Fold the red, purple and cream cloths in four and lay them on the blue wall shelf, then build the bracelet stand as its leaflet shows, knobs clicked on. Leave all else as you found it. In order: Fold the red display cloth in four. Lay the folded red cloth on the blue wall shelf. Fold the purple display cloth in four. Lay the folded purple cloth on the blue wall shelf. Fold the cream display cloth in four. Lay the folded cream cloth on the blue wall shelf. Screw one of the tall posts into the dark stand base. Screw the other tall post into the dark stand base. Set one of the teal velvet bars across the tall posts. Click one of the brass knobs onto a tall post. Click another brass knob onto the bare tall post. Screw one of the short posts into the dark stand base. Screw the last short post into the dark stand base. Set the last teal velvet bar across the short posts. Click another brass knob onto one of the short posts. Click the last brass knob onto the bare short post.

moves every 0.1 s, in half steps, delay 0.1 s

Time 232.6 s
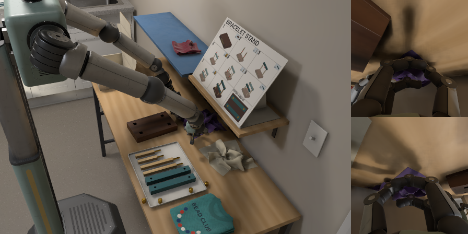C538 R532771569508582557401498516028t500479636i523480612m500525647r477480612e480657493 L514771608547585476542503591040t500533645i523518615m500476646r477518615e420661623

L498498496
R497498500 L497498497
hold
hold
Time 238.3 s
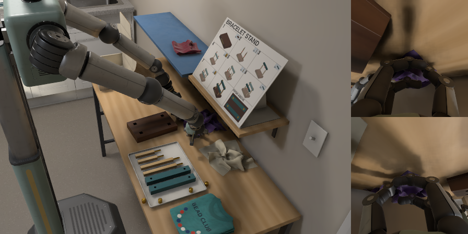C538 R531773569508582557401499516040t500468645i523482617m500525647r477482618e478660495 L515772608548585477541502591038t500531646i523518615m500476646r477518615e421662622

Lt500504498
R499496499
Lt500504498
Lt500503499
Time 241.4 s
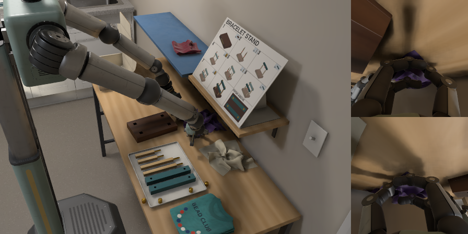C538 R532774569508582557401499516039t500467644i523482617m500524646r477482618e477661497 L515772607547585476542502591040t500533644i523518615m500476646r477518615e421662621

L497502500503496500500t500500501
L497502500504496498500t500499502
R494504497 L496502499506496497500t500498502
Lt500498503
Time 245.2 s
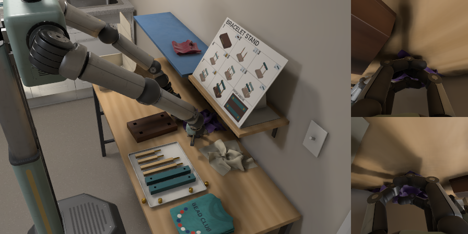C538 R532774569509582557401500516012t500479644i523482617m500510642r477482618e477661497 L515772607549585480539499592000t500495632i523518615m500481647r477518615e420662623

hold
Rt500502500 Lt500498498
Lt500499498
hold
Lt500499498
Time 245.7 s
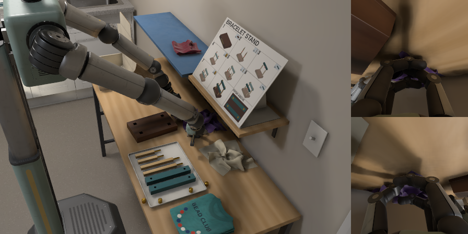C538 R532774569509582557401499516011t500480644i523482617m500509642r477482618e477661497 L515772607549585480539499592000t500494631i523518615m500481647r477518615e420662623

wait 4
Lt500500501
hold
Lt500501502
hold
hold
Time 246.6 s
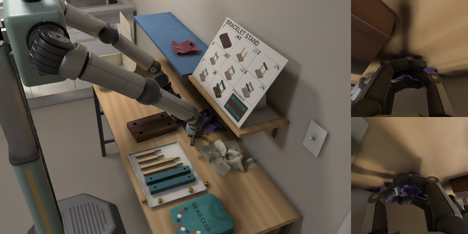C538 R532774569509582557401499516011t500480644i523482617m500509642r477482618e477661497 L515772607549585480539499592000t500494630i523518615m500481647r477518615e420662623

Lt500500499
Lt500499498
hold
Lt500500498
Lt500500499
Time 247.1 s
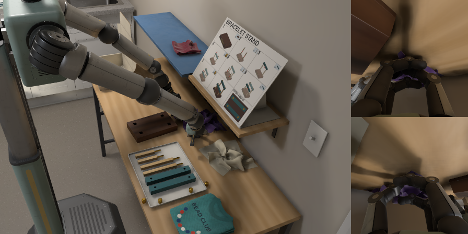C538 R532774569509582557401499516011t500480644i523482617m500509642r477482618e477661497 L515772607549585480539499592000t500494629i523518615m500481647r477518615e420662623

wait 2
Lt500500501
R491502497
R491500497
Rt500503499 Lt500501502
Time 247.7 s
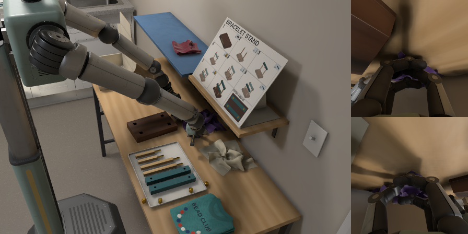C538 R532774569509582557401499516011t500480644i523482617m500509642r477482618e477661497 L515772607549585480539499592000t500494629i523518615m500481647r477518615e420662623

Rt500506499
Rt500508498
Rt500509498 Lt500499499
Rt500509498 Lt500499498
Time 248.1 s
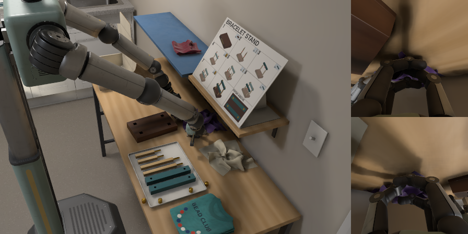C538 R532774569508582557401499516006t500486643i523482617m500509642r477482618e477661497 L515772607549585480539499592000t500495631i523518615m500481647r477518615e420662623

Rt500508498
Rt500508497 Lt500500498
Rt500507497
Rt500509498m500494500
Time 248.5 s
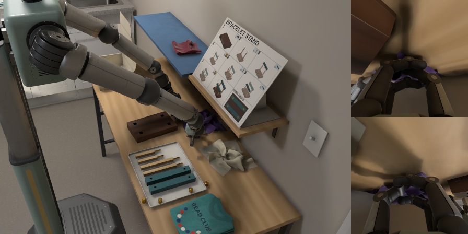C538 R531774569508582557401499516000t500494640i523482617m500510642r477482618e477661497 L515772607549585480539499592000t500494629i523518615m500481647r477518615e420662623

Rt500505501m500495501
Rt500504500 Lt500500501
Rt500504497m500493500
Rt500503498m500493499 Lt500500502
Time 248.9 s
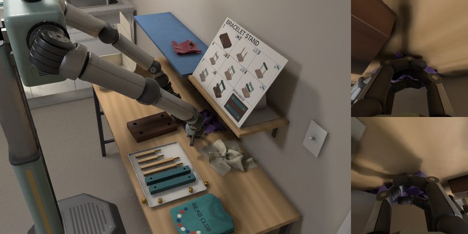C538 R531774569508582557401499516000t500496642i523482617m500510644r477482618e477661497 L515772607549585480539499592000t500494629i523518615m500481647r477518615e420662623

Rt500503497
Lt500501502
R496498499 Lt500500501
R496498499t500504497 Lt500500499
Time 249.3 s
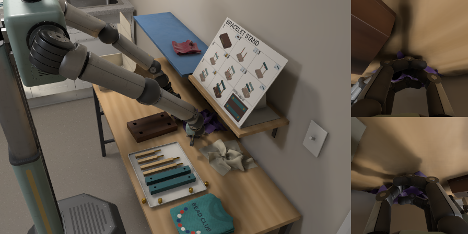C538 R531774569508582557401499516000t500494641i523482617m500508645r477482618e477661497 L515772607549585480539499592000t500494630i523518615m500481647r477518615e420662623

Lt500499498
Rt500504497
hold
Rt500505497 Lt500500499
hold
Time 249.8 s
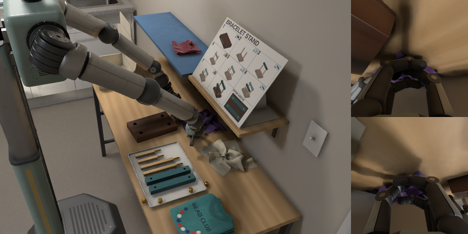C538 R531774569508582557401499516000t500494641i523482617m500507645r477482618e477661497 L515772607549585480539499592000t500493629i523518615m500481647r477518615e420662623

hold
Lt500500501
Rt500506497 Lt500502502
Lt500510507
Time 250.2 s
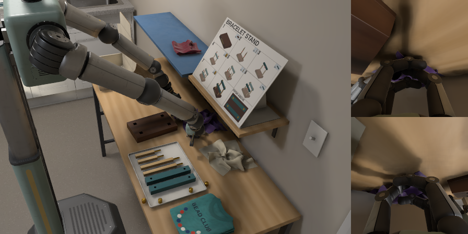C538 R531774569508582557401499516000t500494641i523482617m500507645r477482618e477661497 L515772607549585480539499592000t500493629i523518615m500481647r477518615e420662623

Rt500506496
Lt500508506
hold
Rt500505497 Lt500503503
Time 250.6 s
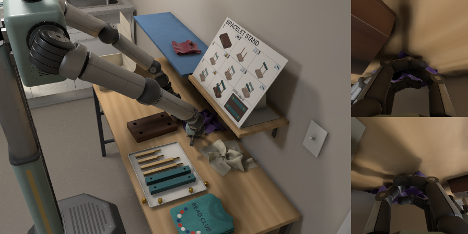C538 R531774569508582557401499516000t500494640i523482617m500508645r477482618e477661496 L515772607549585480539499592004t500502636i523518615m500481647r477518615e420662623

hold
Lt500500501
Lt500499500
Lt500499499
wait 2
R496496499t500506497 Lt500502502
R496494499
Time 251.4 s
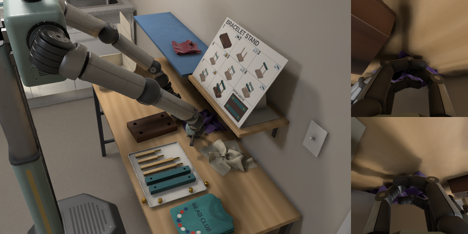C538 R531774569508582557401499516000t500495640i523482617m500508645r477482618e477661496 L515772607549585480539499592005t500503637i523518615m500481647r477518615e420662623

R499492499t500505498 L497502503
R499488499
R499486499t500504499 L497500503
R497486500t500503499
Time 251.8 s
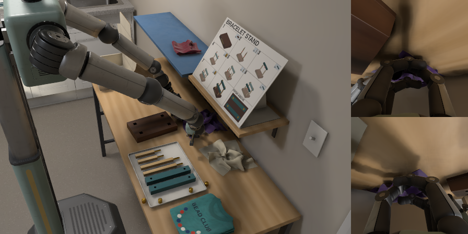C538 R531773569508582557401499516000t500495641i523482617m500508645r477482618e478660495 L515772607549585480539499592007t500505639i523518615m500481647r477518615e420662623

R496490499t500503499
R497492497 Lt500500501
Rt500506496
Rt500506495 Lt500501501
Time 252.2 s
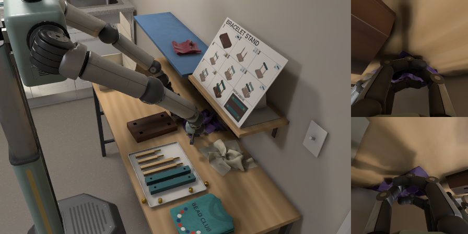C538 R531771569508582557401499516000t500494642i523482617m500508645r477482618e480658493 L515772607549585480539499592007t500506640i523518615m500481647r477518615e420662623

Rt500506495
hold
Lm500509500
Lm500514499
Lt500500501
Rt500505497 Lt500501501
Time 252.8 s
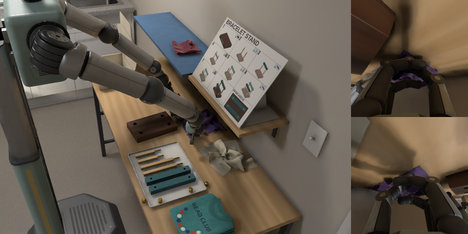C538 R531771569508582557401499516000t500496640i523482617m500508645r477482618e480658493 L515772607549585480539499592000t500507641i523518615m500489647r477518615e420662623

Lm500507498
Rt500504498 Lt500501501
Lt500502502
Rt500504499 Lt500503502
